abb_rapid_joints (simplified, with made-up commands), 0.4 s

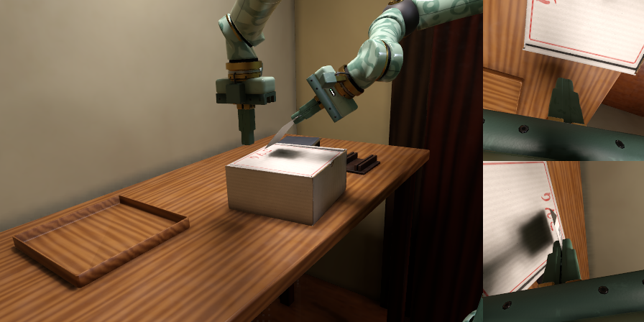R joints 86 6 -108 101 56 -107 52, 517 32 194, 82 0 -57, 57 0 82, 0. L joints 100 26 -113 73 125 -84 -22, 562 185 177, 0 0 -100, -100 1 0, 0. Torso joints 380. Base. Camera 174 809 352, 52 -80 -29, -85 -53 -6
T_ROB_R: MoveAbsJ [85.6,5.5,-107.7,100.9,56.0,-106.5,52.1], v10, fine, tool0;
T_ROB_R: g_MoveTo 0.0;
T_ROB_L: MoveAbsJ [100.0,26.0,-113.4,73.0,125.0,-84.5,-21.7], v10, fine, tool0;
T_ROB_L: g_MoveTo 0.0;
Set_torso [380.2];
Set_base [0.0,0.0,0.0];

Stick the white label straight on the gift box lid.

T_ROB_R: MoveAbsJ [84.7,1.0,-106.9,96.7,57.4,-107.7,52.5], v80, fine, tool0;
T_ROB_L: MoveAbsJ [99.9,26.0,-113.4,73.0,125.0,-84.4,-21.7], v10, fine, tool0;
T_ROB_L: g_MoveTo 0.3;
Set_base [0.0,-0.2,0.0];
